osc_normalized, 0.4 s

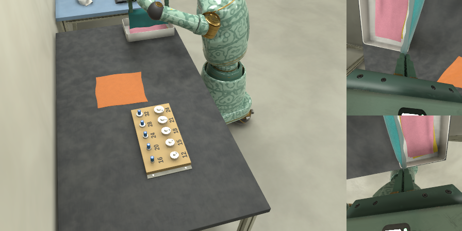R 407 19 199, 0 2 -100, 35 -94 -2, 2. L 613 96 200, 0 1 -100, -34 94 1, 3. Base. Camera 225 1785 1078, 5 -69 -72, -100 -8 0

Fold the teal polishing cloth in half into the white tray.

[0.004, 0.005, -0.003, -0.005, -0.005, 0.002, 1.00, 0.002, 0.003, -0.002, 0.000, 0.000, 0.000, 0.92, 0.006, 0.001, 0.003]
